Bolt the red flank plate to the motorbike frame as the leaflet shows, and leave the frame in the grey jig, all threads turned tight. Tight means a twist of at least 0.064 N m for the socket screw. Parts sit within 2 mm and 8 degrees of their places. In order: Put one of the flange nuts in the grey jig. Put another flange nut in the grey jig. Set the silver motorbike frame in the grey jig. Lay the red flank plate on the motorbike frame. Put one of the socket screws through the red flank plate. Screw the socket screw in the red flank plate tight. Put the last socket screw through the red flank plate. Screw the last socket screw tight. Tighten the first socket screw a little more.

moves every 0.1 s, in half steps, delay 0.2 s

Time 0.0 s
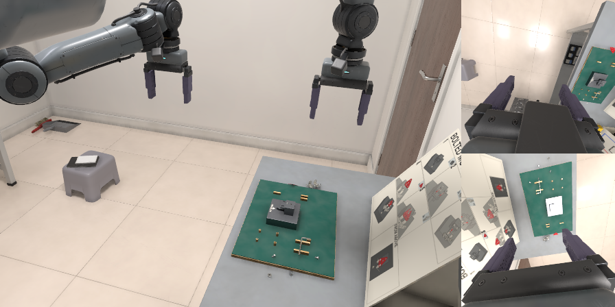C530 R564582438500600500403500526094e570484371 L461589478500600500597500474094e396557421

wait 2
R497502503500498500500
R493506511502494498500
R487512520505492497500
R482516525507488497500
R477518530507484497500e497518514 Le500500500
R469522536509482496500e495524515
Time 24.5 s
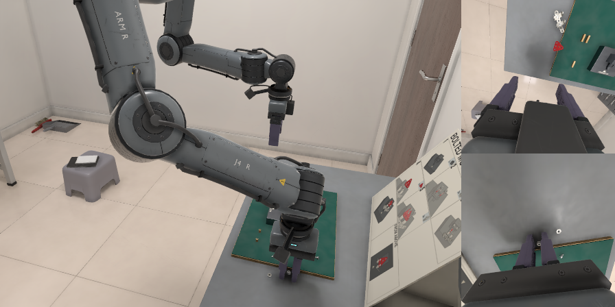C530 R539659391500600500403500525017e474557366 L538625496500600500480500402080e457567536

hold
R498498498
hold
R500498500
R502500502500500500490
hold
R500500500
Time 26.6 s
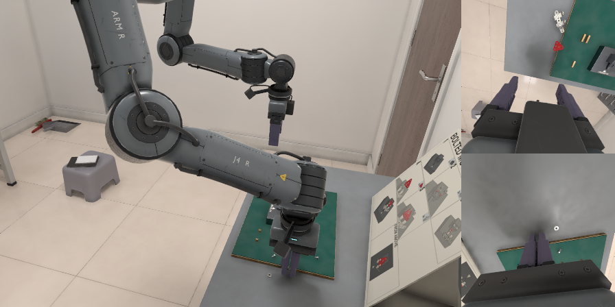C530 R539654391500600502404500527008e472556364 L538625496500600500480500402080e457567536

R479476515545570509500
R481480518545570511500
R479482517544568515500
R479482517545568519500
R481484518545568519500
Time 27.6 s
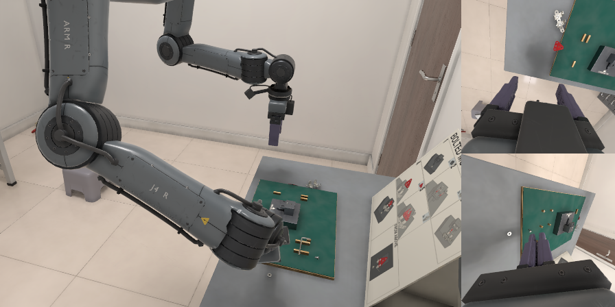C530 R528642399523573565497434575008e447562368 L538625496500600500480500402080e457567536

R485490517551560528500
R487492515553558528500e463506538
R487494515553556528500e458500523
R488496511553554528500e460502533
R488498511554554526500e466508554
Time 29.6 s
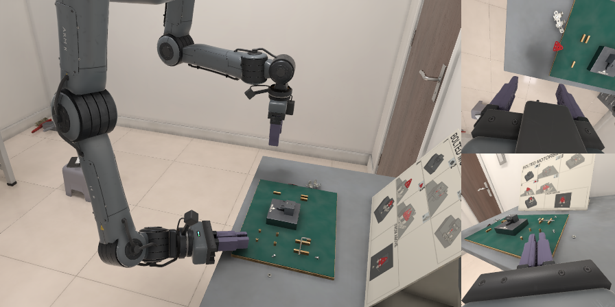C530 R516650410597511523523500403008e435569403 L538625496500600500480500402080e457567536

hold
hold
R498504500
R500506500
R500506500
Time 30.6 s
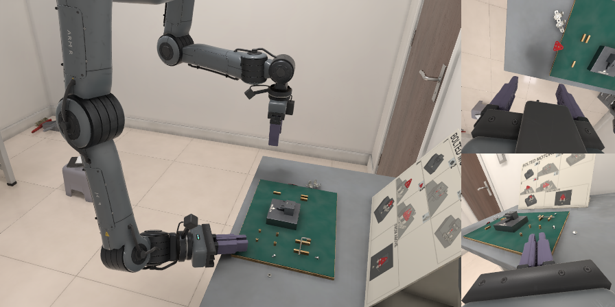C530 R516652410597510523523500403008e439569399 L538625496500600500480500402080e457567536

hold
hold
hold
R500500500
hold
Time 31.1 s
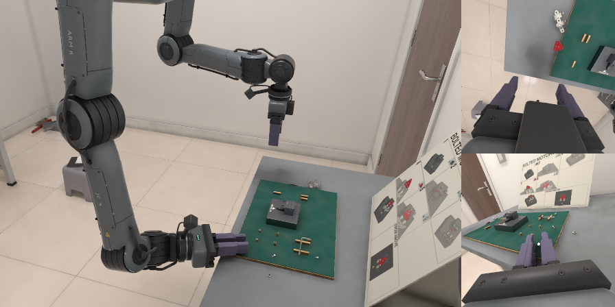C530 R516652410597510523523500403021e440569398 L538625496500600500480500402080e457567536

hold
R502492502
R502484502
R500478502499500506500
R498476500496500511500
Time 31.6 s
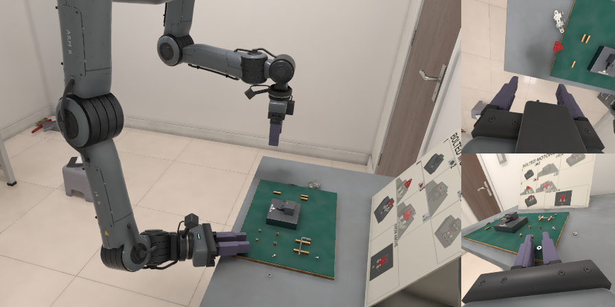C530 R516651410597510523523500403021e439569400 L538625496500600500480500402080e457567536

R493486497496500509500
Re472492504
Re472494481
Re474494483
Re476494484
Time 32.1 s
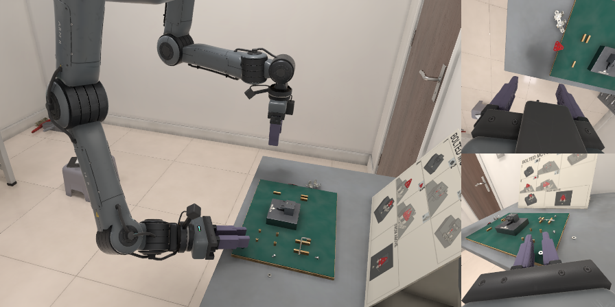C530 R516648410596516523523500403021e428567413 L538625496500600500480500402080e457567536

R501496504500500508514
R500486500495498526500e448474554
R496484503489498543500e439464580
R493490497485500556500e446460573
R495496495484500562500e453466540
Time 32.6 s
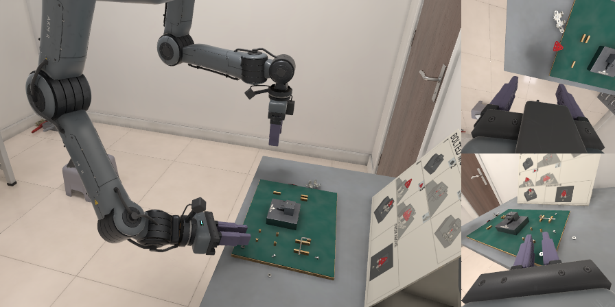C530 R515645410591535523525500403031e415561420 L538625496500600500480500402080e457567536

R495500495484500562500e468480515
R495504497484500562500e488494500
R494508499482498563500
R494512499482498563500e531516500
R494514501485498564500e542528477
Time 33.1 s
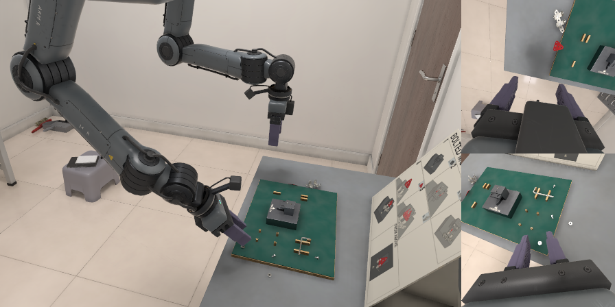C530 R514646409560579515525500403035e408556425 L538625496500600500480500402080e457567536

R491516498484498561500e551536453
R491516498485498554500e561538438
R490514500489498545500
R494508499494498528500
R497506496495498513500
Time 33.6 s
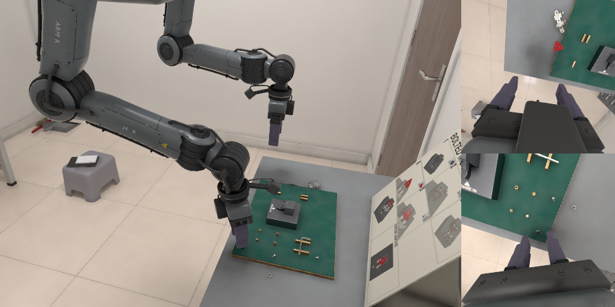C530 R512649409510599503525500403035e420563417 L538625496500600500480500402080e457567536

R498504498497498507500
hold
hold
R502500498500472500500
R503500495500442500500
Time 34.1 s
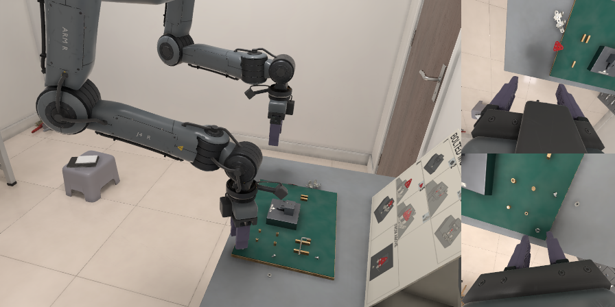C530 R511650409500600500526500404035e426566409 L538625496500600500480500402080e457567536

R505500493500432500500
R505500495500432500500
R503500495500438500500
R504500497502446500500
R502500498502464500500
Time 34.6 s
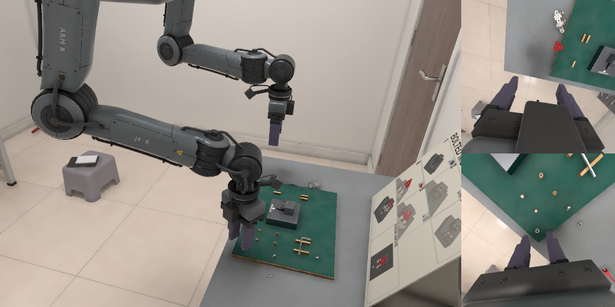C530 R512650408500600500572500431035e426567404 L538625496500600500480500402080e457567536

R502500500500482500500
R500500500500492500500
hold
R500500500
hold
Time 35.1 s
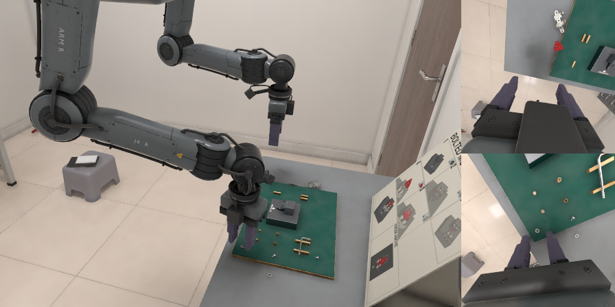C530 R512650407500600500587500450035e426567402 L538625496500600500480500402080e457567536

hold
R500516500500500500483
R500530500e511502492
R500526502
R500516500
R500508500
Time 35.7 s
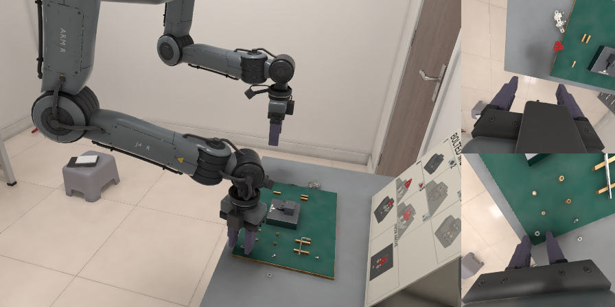C530 R512654407500600500587500450025e428567401 L538625496500600500480500402080e457567536

hold
hold
R500500500500500500491
R500500500
hold
hold
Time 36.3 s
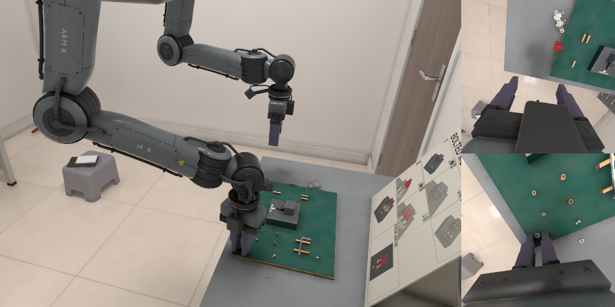C530 R512656407500600500587500450018e428567401 L538625496500600500480500402080e457567536

R500500500500500500497
hold
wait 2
R503488504500486500500
R506478507500468500500
R510480510500448500500
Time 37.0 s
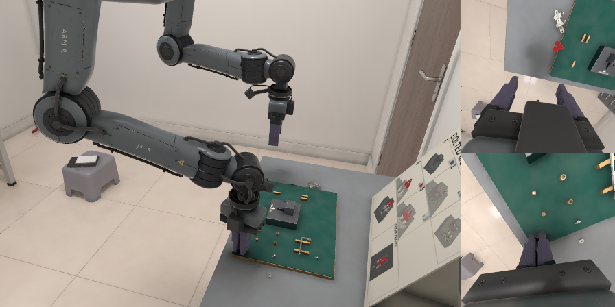C530 R512656407500600500587500450009e428567401 L538625496500600500480500402080e457567536

R513488514500434500500
R513492516500428500500
R511494516500426500500
R512494518500426500500
R511494516500426500500e530502475
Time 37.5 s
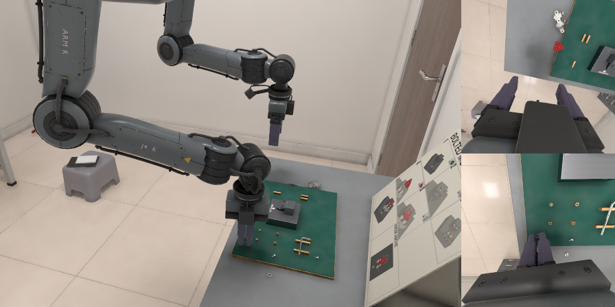C530 R515651410500600500600500499009e431567396 L538625496500600500480500402080e457567536

R513494516502426500500e532502477
R515494515502428502500
R514494518500428502500
R512494518500426500500
R513494516500426500500
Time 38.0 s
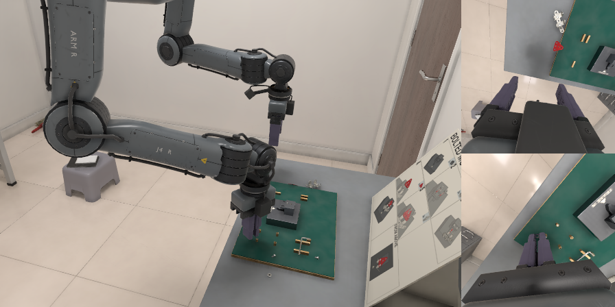C530 R519650415500600500576500565009e439568389 L538625496500600500480500402080e457567536

R513494516500428500500
R514494518500428500500e545496480
R511494516500426502500e547494480
R513494514500426502500
R514494518502428500500
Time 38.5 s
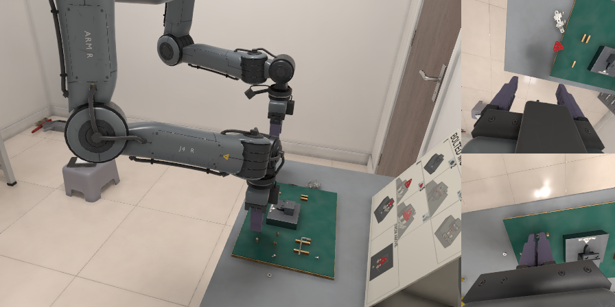C530 R522648420501600500516500599009e449567384 L538625496500600500480500402080e457567536

R514494518502428500500
R513494516500426500500
R513494516500426500500
R511494516500428502500
R511494516500428502500
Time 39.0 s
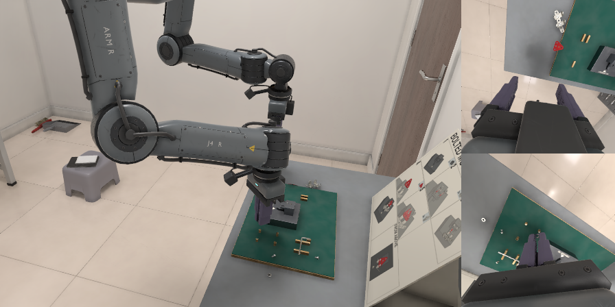C530 R526646424501600500447500585009e462565379 L538625496500600500480500402080e457567536

R514494518500426500500
R513494516500426500500
R513494516500428500500
R513494516500428500500
R513492516500426500500
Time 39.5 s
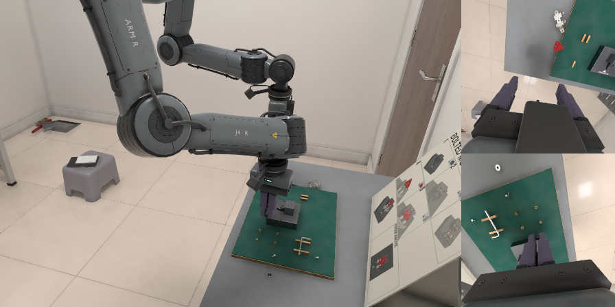C530 R529645429500600500404500529009e475561376 L538625496500600500480500402080e457567536

R514492518500426500500
R512494518500428500500
R511494516500428500500
R513494516500426500500
R514494518500426502500
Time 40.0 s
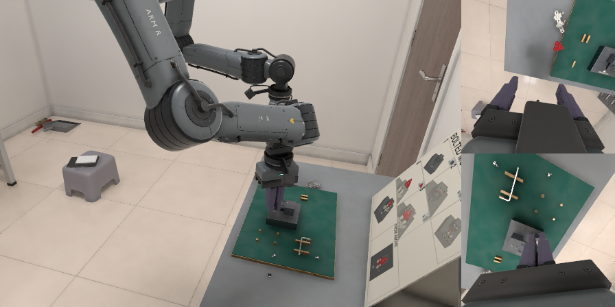C530 R533643433500600500408500460009e487556376 L538625496500600500480500402080e457567536

R512494518500428502500
R511494514500434500500
R511494512500442500500
R508496509500460500500
R503498505502478500500
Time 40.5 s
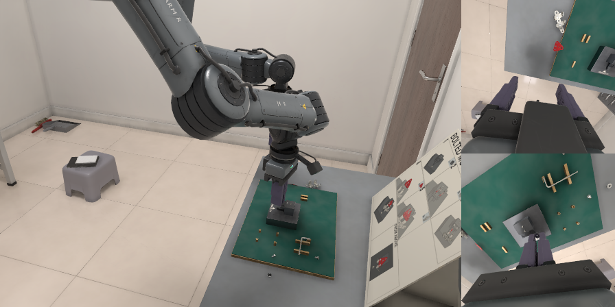C530 R537641438500600500459500409009e498549379 L538625496500600500480500402080e457567536

hold
R500500500500498500500
R502500500
hold
hold
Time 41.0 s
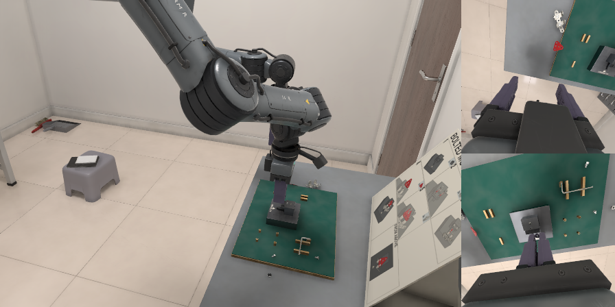C530 R537641439500600500474500403009e499549379 L538625496500600500480500402080e457567536

R502512498500498500500
R502522498
R500518500
R500512502
hold
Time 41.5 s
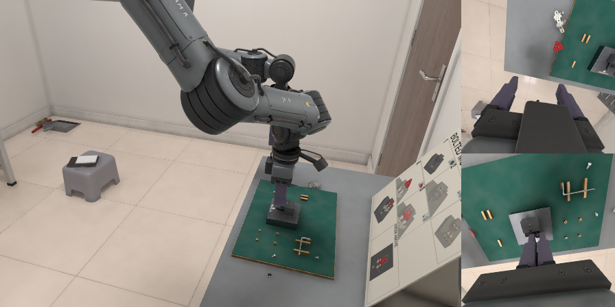C530 R538644438500600500475500403009e499549379 L538625496500600500480500402080e457567536

R500500500500500500505
hold
hold
hold
hold
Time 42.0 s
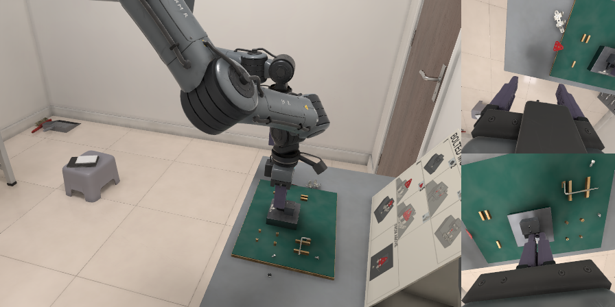C530 R538645439500600500475500403009e499549380 L538625496500600500480500402080e457567536

hold
hold
hold
R500494500500518500500
R498488498500536500500
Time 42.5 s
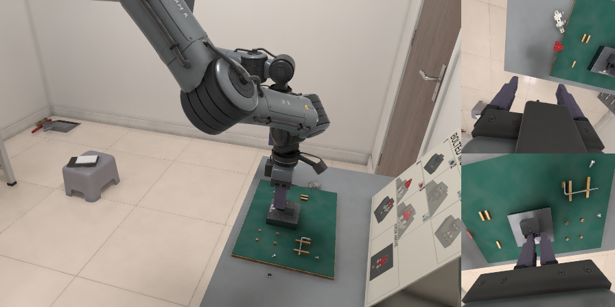C530 R538645439500600500475500403014e499549380 L538625496500600500480500402080e457567536

R493492497500550500500
R491498498500558500500
R491504498500558500500
R493508497500550500500
R496508499500530500500
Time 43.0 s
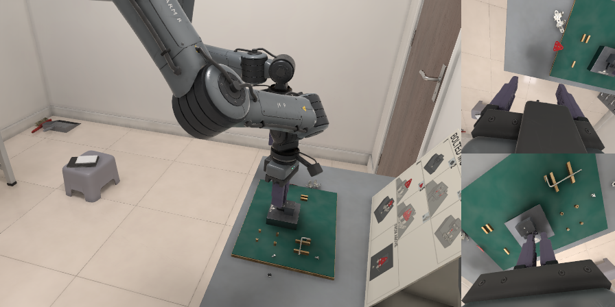C530 R537643438500600500443500418014e495552379 L538625496500600500480500402080e457567536

R500506500500508500500
R500502498500486500500
R499500496500474500500
R499500494500470500500
R501500494500468500500
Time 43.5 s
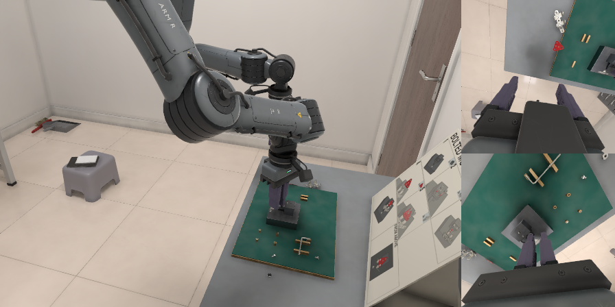C530 R536645438500600500428500431014e493553379 L538625496500600500480500402080e457567536

R503500495500468500500
R503500495500468500500
R505500497500468500500
R504500497500470500500
R502500500500470500500
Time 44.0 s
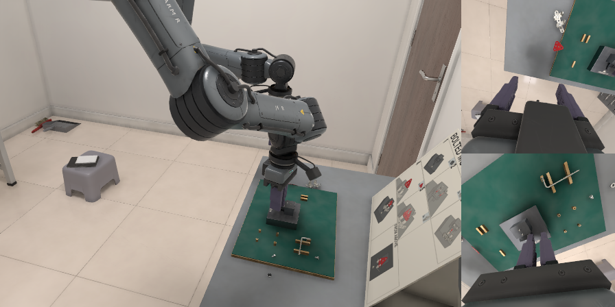C530 R536645436500600500451500413014e496551377 L538625496500600500480500402080e457567536

R502500498500468500500
R501500496500468500500
R501498496500470500500
R501500496500470500500
R503500495500470500500
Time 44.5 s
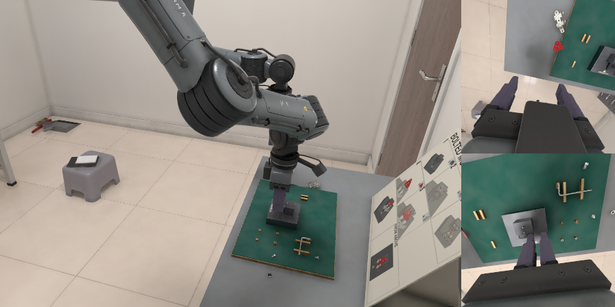C530 R537645435500600500480500402014e499548377 L538625496500600500480500402080e457567536

R505500495500470500500
R505500495500470500500
R504500497500468500500
R504500499500468500500
R504500499500470500500
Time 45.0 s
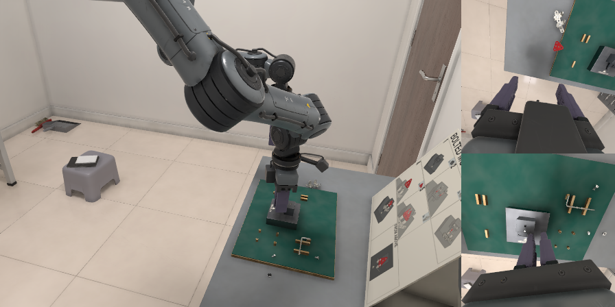C530 R538645434500600500509500400014e502545376 L538625496500600500480500402080e457567536

R504500499500476500500
R500500500500508500500
R495500503500544500500
R491502504500558500500
R493502506500554500500
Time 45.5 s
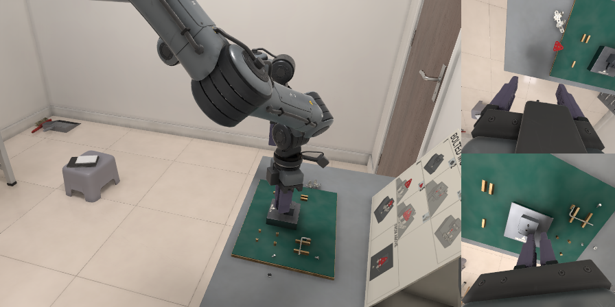C530 R539644434500600500526500403014e503544376 L538625496500600500480500402080e457567536

R495502503500532500500
R498504500
hold
hold
R495496476500506500521
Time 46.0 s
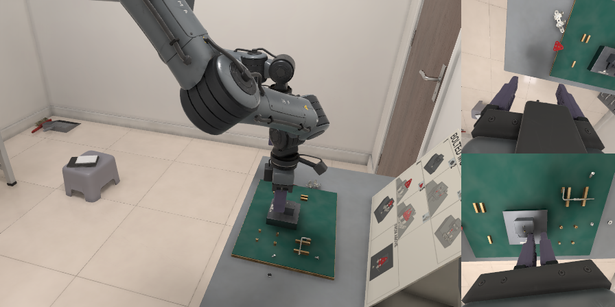C530 R537645435500600500490500401014e500547376 L538625496500600500480500402080e457567536

R489492449500512500500
R481504416500520500500
R475520397500528500500
R471528390500530500500
R473526389500530500500
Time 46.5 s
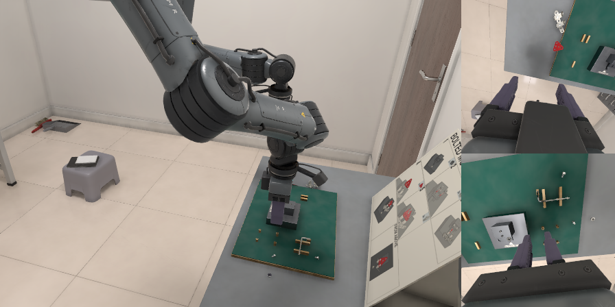C530 R533646418500600500475500403035e492546363 L538625496500600500480500402080e457567536

R475524397500528500500
R477522411500524500500
R486516442500516500500
R494508469500510500500
R498502488
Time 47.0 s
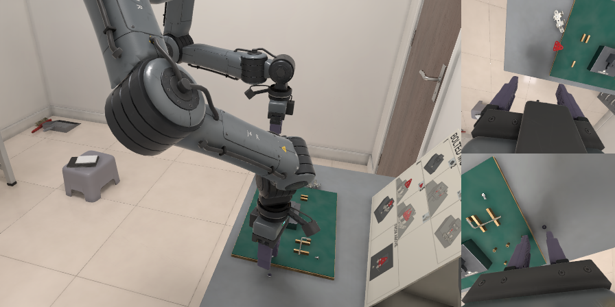C530 R527652394500600500454500411035e481543351 L538625496500600500480500402080e457567536

R499500494
hold
hold
hold
R500500500500500500483
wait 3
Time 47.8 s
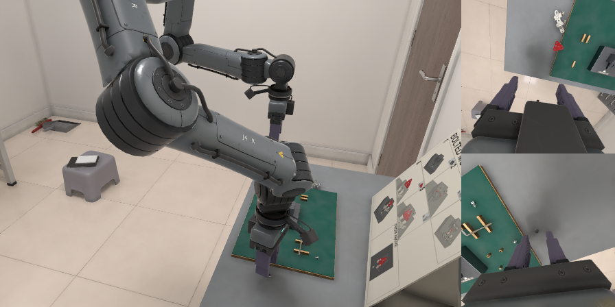C530 R526652391500600500451500413035e479542349 L538625496500600500480500402080e457567536

hold
hold
R500510502
R500524502
R501528504
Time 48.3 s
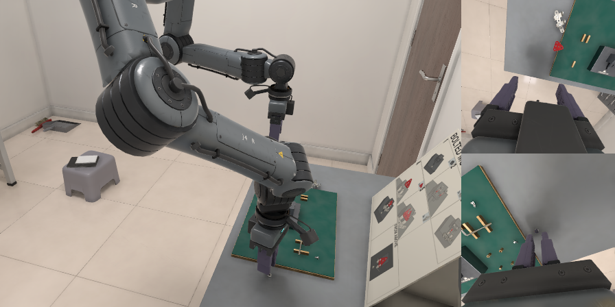C530 R527653391500600500451500413018e479542349 L538625496500600500480500402080e457567536

R500522500
R500512500
hold
hold
R500500500500500500490
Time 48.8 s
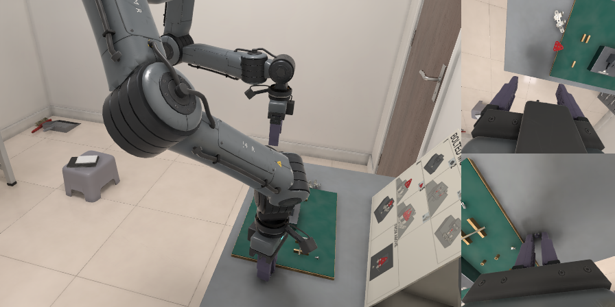C530 R527658392500600500451500413018e480544352 L538625496500600500480500402080e457567536

hold
hold
hold
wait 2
R501474506500498500500
R503444514500496500500
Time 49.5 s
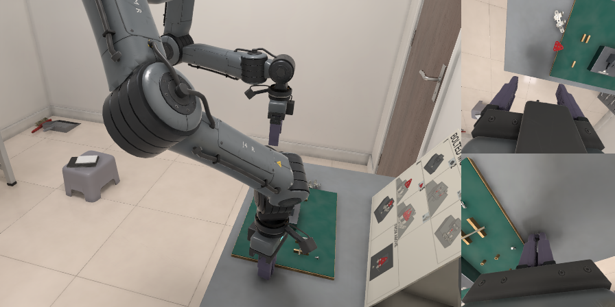C530 R527658392500600500451500413009e480544352 L538625496500600500480500402080e457567536

R510422527500492500500
R511416543500488500500
R516436568500488500500
R521464590500488500500
R525486603500486500500
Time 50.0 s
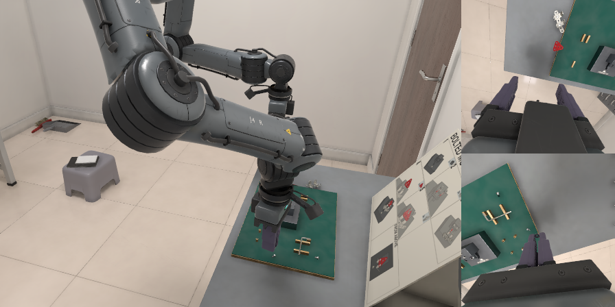C530 R528641399501600500457500410009e481540348 L538625496500600500480500402080e457567536

R526496605500486502500
R524500605498488502500
R523502603498488500500
R524508595500488500500
R519516580500490500500
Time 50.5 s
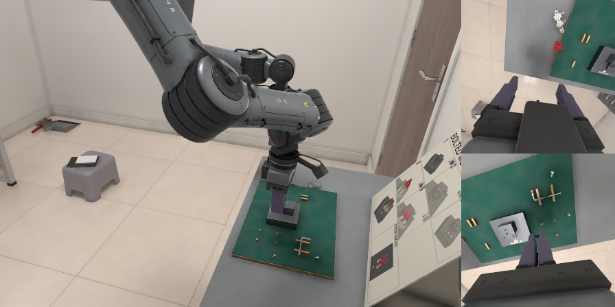C530 R535638427500600500469500405009e495546366 L538625496500600500480500402080e457567536

R513514552500494500500
R506506529
R502502510
R501502504
hold
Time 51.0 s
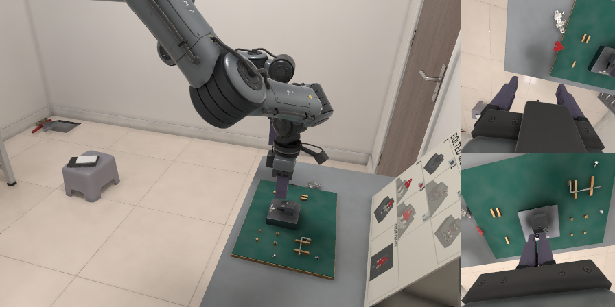C530 R539641443500600500475500403009e502548383 L538625496500600500480500402080e457567536

R500500500502498500500
hold
hold
R500512500
R500522500500502498500
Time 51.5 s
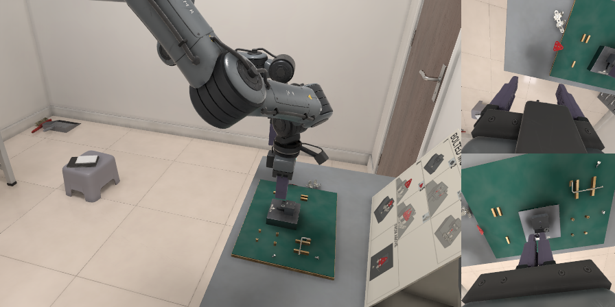C530 R539641443500600500476500403009e502548383 L538625496500600500480500402080e457567536

R500520500
R500510500500500500500
R500504500
R500502500500500500505
hold
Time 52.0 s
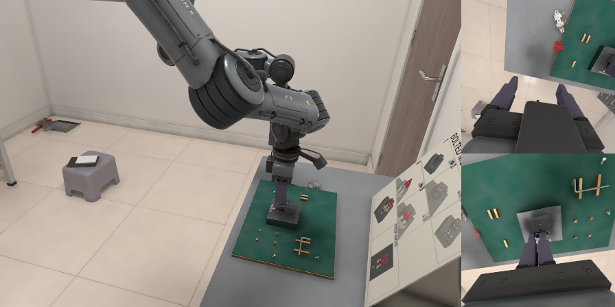C530 R539645443500600500475500403009e502548384 L538625496500600500480500402080e457567536

hold
hold
hold
hold
hold
hold
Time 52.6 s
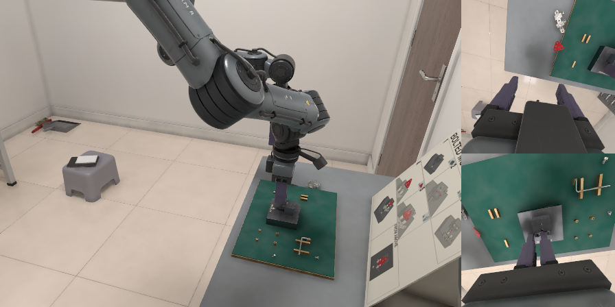C530 R539645444500600500475500403014e502548384 L538625496500600500480500402080e457567536

hold
hold
R502494500498508500500
R502488502498516500500
R505490505500532500500
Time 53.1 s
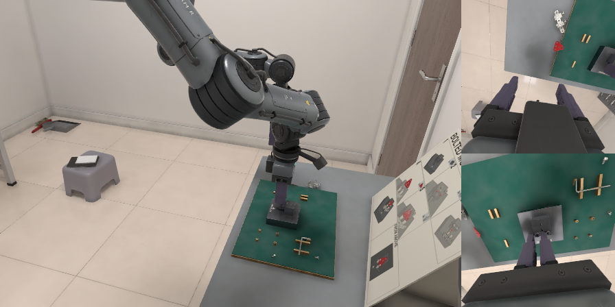C530 R539645444500600500475501403013e502548384 L538625496500600500480500402080e457567536

R508496511500546500500
R509500512500554500500
R509500512500554500500
R506506507500544500500
R507508507500532500500
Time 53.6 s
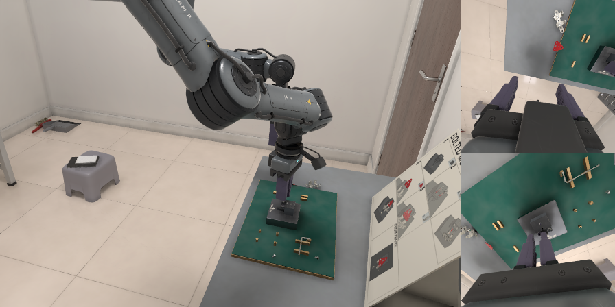C530 R541643446500600500444500417014e500550387 L538625496500600500480500402080e457567536

R505506505500518500500
R503504504500504500500
R496504501500488500500
R494502501502474498500
R496500499502468498500
